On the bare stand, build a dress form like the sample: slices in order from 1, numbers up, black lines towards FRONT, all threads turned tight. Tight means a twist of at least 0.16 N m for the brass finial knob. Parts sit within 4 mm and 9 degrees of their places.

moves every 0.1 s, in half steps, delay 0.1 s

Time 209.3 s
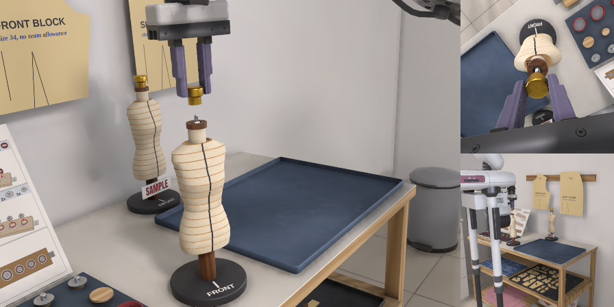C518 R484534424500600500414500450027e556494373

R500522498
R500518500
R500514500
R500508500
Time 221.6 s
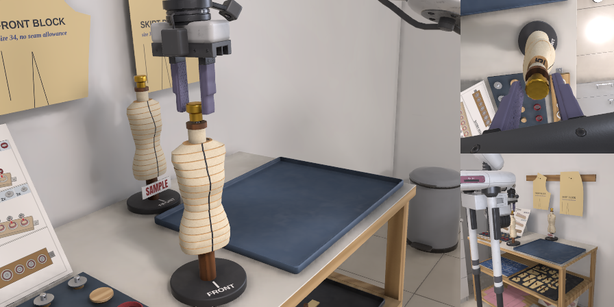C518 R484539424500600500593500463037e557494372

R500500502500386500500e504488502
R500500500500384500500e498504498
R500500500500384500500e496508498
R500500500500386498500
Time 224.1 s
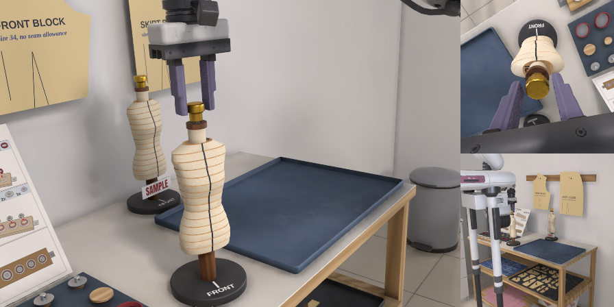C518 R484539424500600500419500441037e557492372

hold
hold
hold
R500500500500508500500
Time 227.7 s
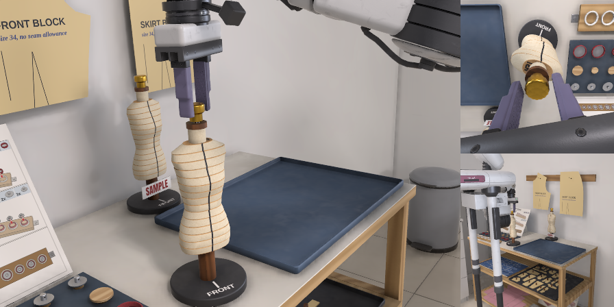C518 R484540424500600500454500411037e553505371

R500498500500454500500e510466502
R500500500500412500500
R502498498500390498500
R500500500500386498500
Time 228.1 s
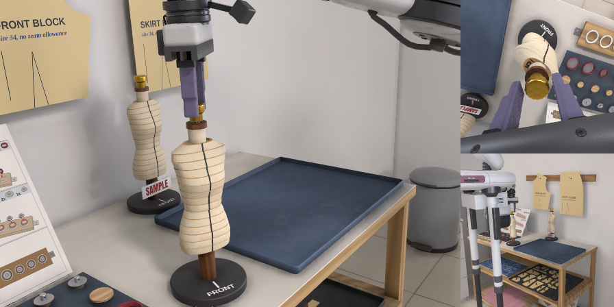C518 R484540424500600500504500400037e555500371

R498500500500384498500
R500500502500384500500
R500500500500384500500
R500498500500386500500e504486502
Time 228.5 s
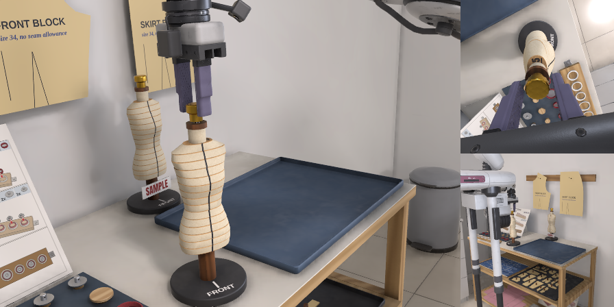C518 R484540424500600500577500436037e556496371

R500500500500386498500
R500500502500386498500
R500500502500386500500e506486502
R500500500500386500500e504494500
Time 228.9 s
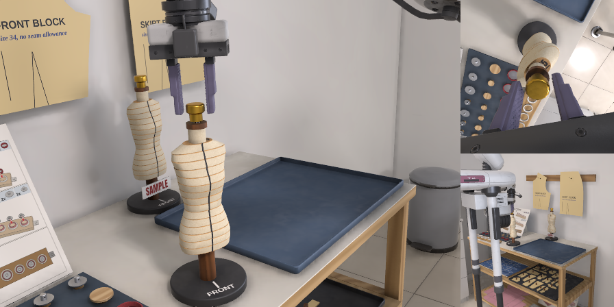C518 R484540424500600500599500514037e557493372

R500500498500384500500e498508498
R500500500500384498500
R500500500500386498500e498506498
R500500500500386500500e498504498
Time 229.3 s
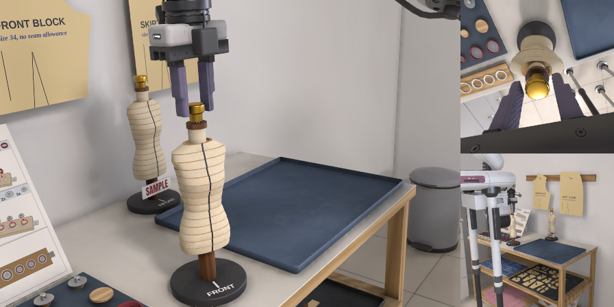C518 R484540424500600500557500582037e557493372

R500500500500386500500
R500500500500384498500e500502500
R500500500500384498500e496506500
R500500500500386500500
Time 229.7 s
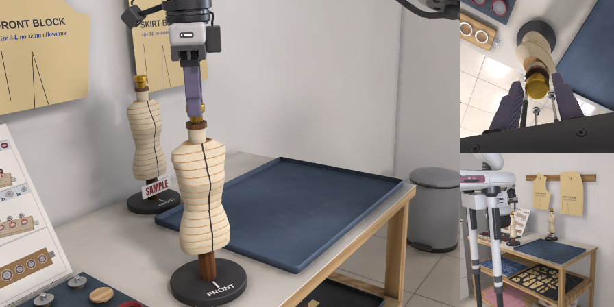C518 R484540424500600501477499597037e557494372

R500500500498386500500e500500500
R500500500500384498500
R500500500500384498500e498500502
R500500498500386498500e498506498
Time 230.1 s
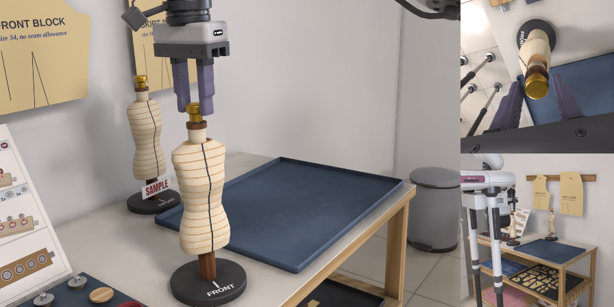C518 R484540424500600500413500549037e557493372

R500500502500386500500
R500502500500386500500e500494502
R500500500498386498500e498504500
R500500500500392498500
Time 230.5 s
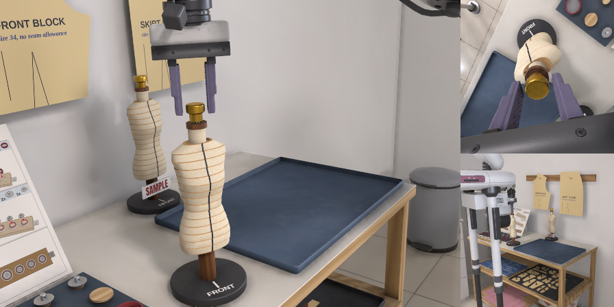C518 R484540424500600500405500469037e557493372

R500500500500430500500
hold
R500498500500496500500
hold
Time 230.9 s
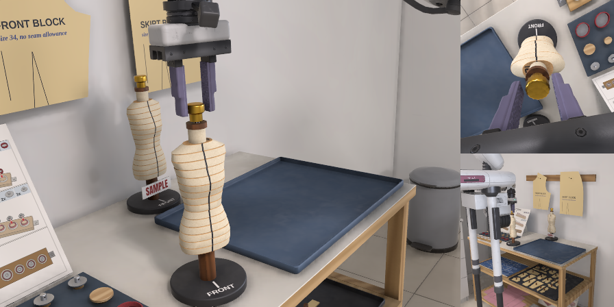C518 R484540424500600500419500441037e557492372

R500500500500500500486
hold
hold
hold
hold
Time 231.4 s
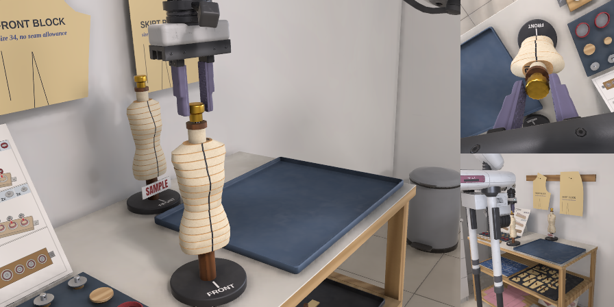C518 R484540424500600500419500441027e557492372

hold
R500500500500508500495
R500500500500546500500
R500500500500588500500e490526496
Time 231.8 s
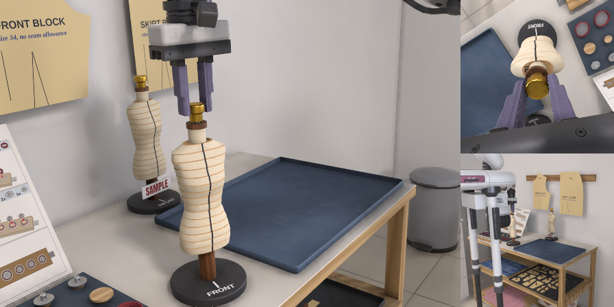C518 R484540424500600500412500452027e557493372

R500500500500610500500
R500500500500614500500
R500500500500616502500
R500500500502616502500
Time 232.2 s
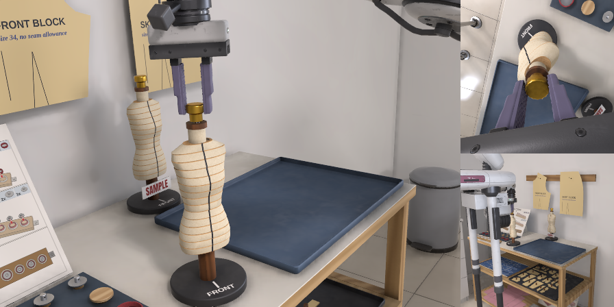C518 R484540424500600500405500531027e555498371

R500500500502614500500
R500500500500614500500
R500500500500616502500
R500500500500616502500e500504498
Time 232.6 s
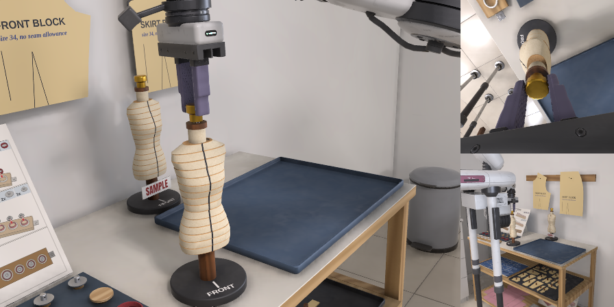C518 R484540424500600500459500591027e554502371

R500500500502614502500e504494498
R500502500502614500500
R500502500500616500500
R500500500500616500500e500500500
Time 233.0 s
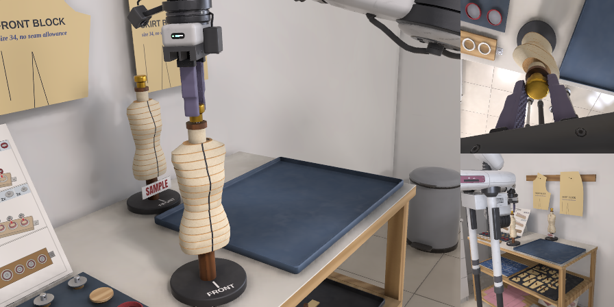C518 R484540424500600500539500592027e554502371

R500500500502614502500e504490498
R500502500502614502500
R500502500500616500500
R500502500500616500500e500498502
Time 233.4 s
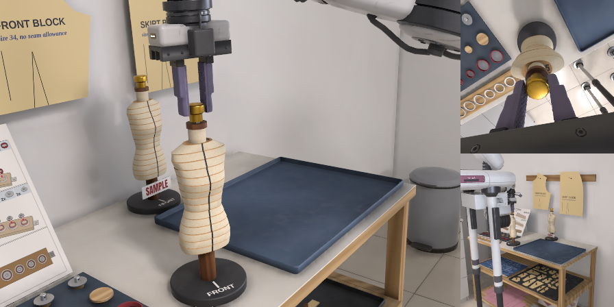C518 R484540424500600500594500533027e554503371

R500502500500614502500e504488500
R500502500500614502500
R500502500500616500500
R500500500500616500500e500502500
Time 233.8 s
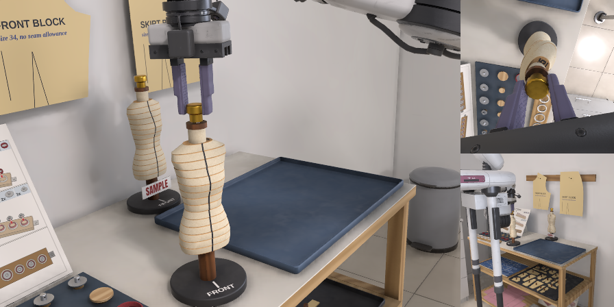C518 R484540424500600500588500453027e554503371

R500502500500614502500e504490500
R500502500500614502500
R500502500500616500500
R500502500500616500500
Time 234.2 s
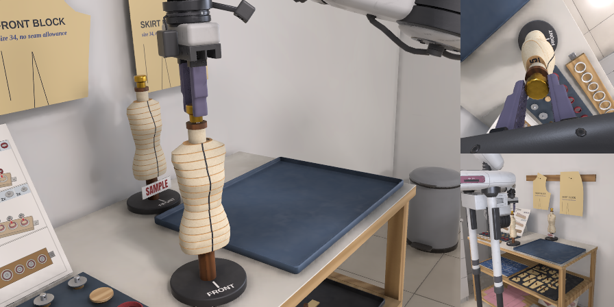C518 R484540424500600500524500403027e554503371

R500502500500614500500
R500502500500606500510
R500502500500570500500
hold
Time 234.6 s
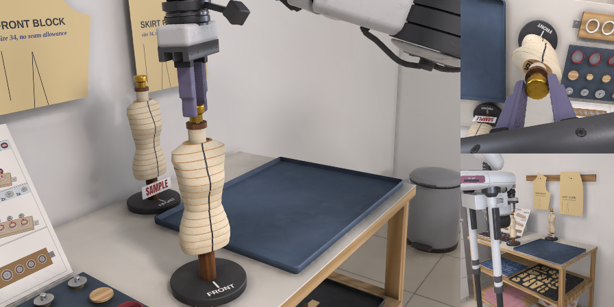C518 R484540424500600500456500410027e552506371

hold
R500500500
hold
R500498500500492500500
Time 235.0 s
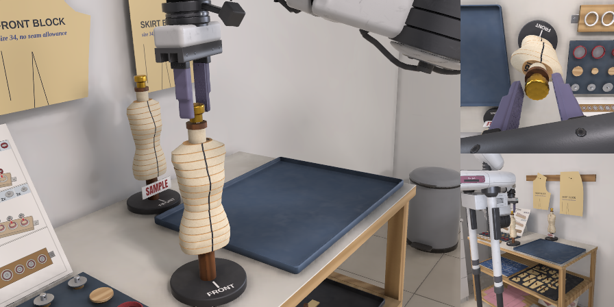C518 R484540424500600500454500411037e552506371

R500500500500454500500e510474498
R500500500500414500500e516456498
R500498500500392500500
R500500500500386500500
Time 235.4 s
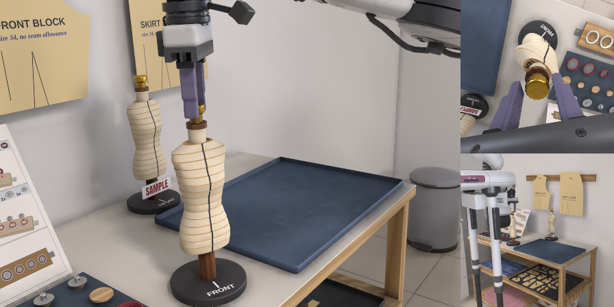C518 R484540424500600500504500400037e555500371

R500502500500386500500
R500500500500386498500
R500500500500386498500e504490502
R500498500500386500500
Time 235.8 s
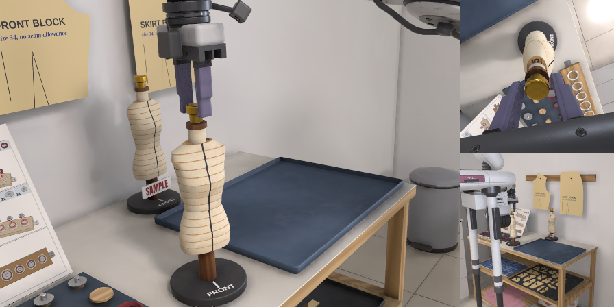C518 R484540424500600500576500435037e556496371

R500500500500386500500
R500500500500386500500
R500500502500388500500e506486502
R500500500500388500500e502496500
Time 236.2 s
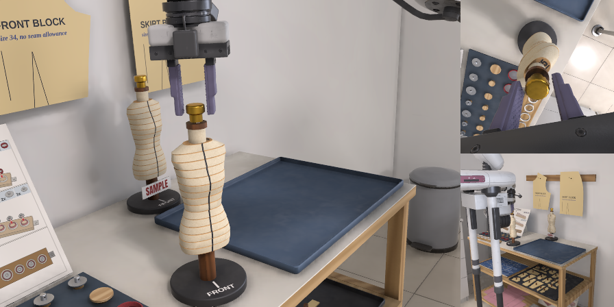C518 R484540424500600500599500512037e557493372

R500500500500386500500e496510498
R500500500500386498500
R500500500500386498500e502494502
R500500500500394500500e500504498
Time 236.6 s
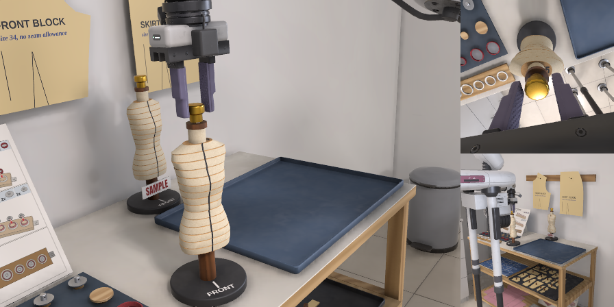C518 R484540424501600500559500581037e557493372

R500500500500432500500
R500500500500474500500
hold
R500500500
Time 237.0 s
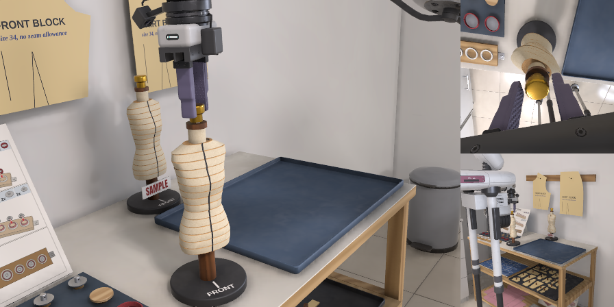C518 R484540424500600500532500595037e557494372

hold
hold
R500500500500500500491
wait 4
R500500500500500500491
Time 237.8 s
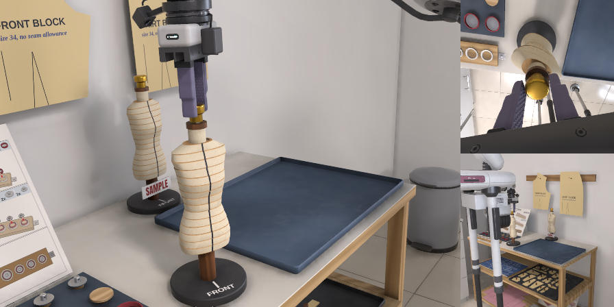C518 R484540424500600500532500595028e557494372

hold
hold
R500500500500508500500
R500500500500546500500
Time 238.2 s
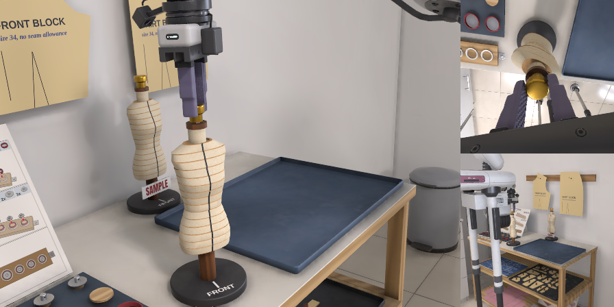C518 R484540424500600500533500594027e557494372

R500500500500586500500
R500500500500608500500
R500500500500612502500
R500500498502612502500
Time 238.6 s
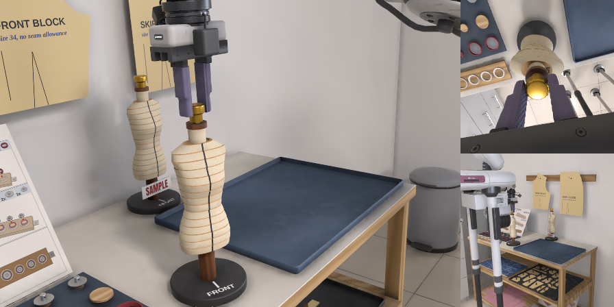C518 R484540424500600500581500558027e555498371

R500500498502612500500
R500502498500612500500
R500502498500608502500
R500502498500588502500
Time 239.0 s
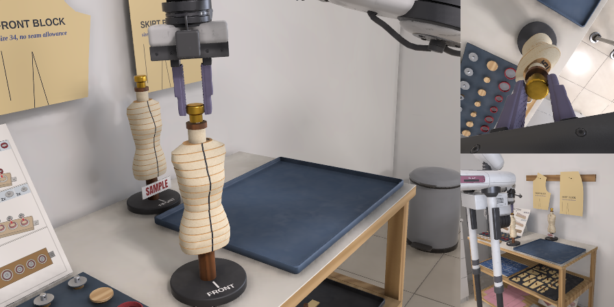C518 R484540424500600500598500482027e554502371

R500500498500564502500
R500500500500550500500e504484502
R500500500500544500500
R500500498500530500500
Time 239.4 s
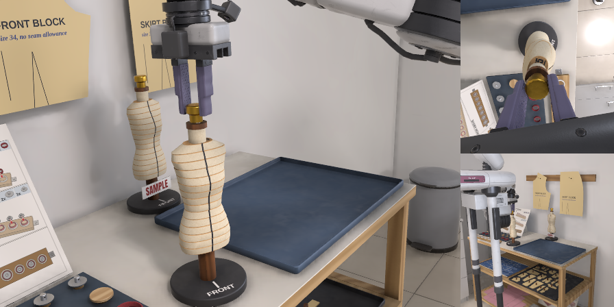C518 R484540424500600501580500440027e554501371

hold
hold
hold
R502500500498522500500
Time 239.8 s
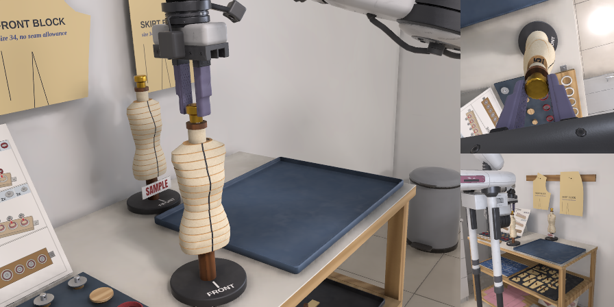C518 R484540424500600501574500433027e554501371

R502500500498540500500
R502500500500532500500
R502500500500514500500
hold
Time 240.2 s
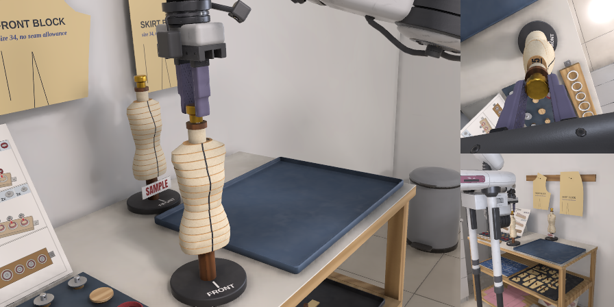C518 R484540424500600500561500421027e554502371

hold
R500500500500502500523
hold
hold
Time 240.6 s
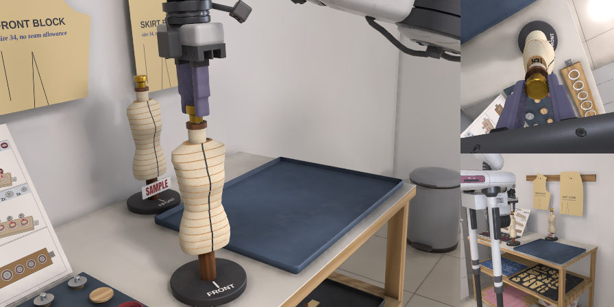C518 R484540424500600500560500420036e554502371

R500500500500500500500
hold
hold
R500494498500500500503
R500484500
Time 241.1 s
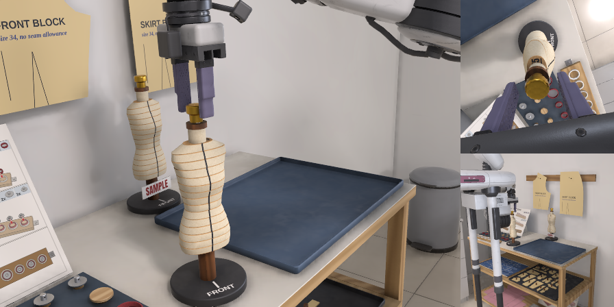C518 R484540424500600500560500420053e554502371

R506464500500500500508
R514444500e510464506
R534436500500500500509
R562442499
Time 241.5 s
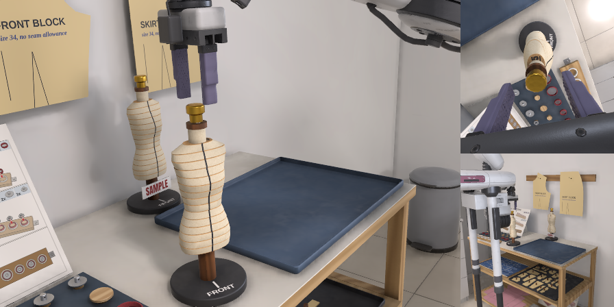C518 R486531424500600500560500420068e556496371

R580454499500500500508
R584464499
R570472499
R548482500
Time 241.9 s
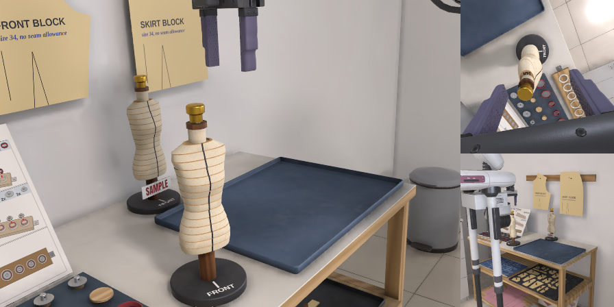C518 R502522424499600500560501420078e565492364

R526492500
R510498500
R502500500500500498503
hold
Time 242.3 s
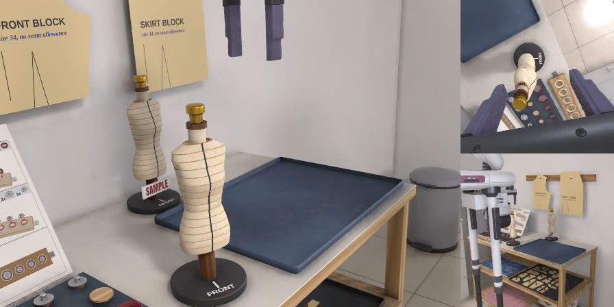C518 R507520424500600500560501420078e566491363

R500500500
hold
hold
hold
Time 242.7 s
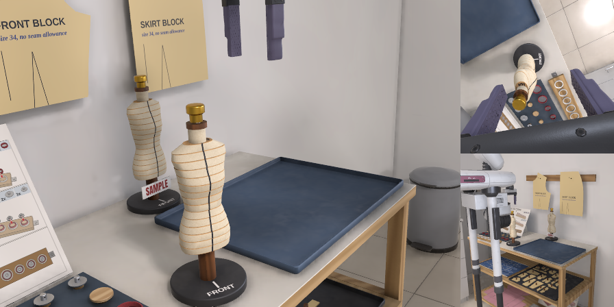C518 R507520424500600500560500420081e566491363

hold
hold
hold
hold
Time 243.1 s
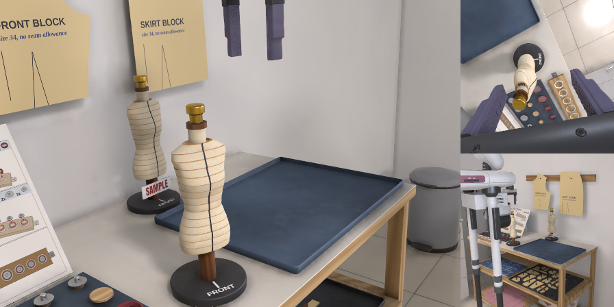C518 R507520424500600500560500420081e566491363

hold
hold
hold
hold
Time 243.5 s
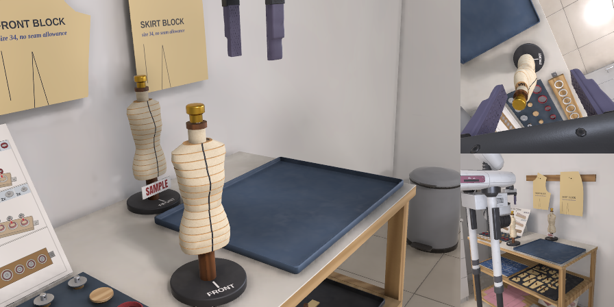C518 R507520424500600500560500420081e566491363

done
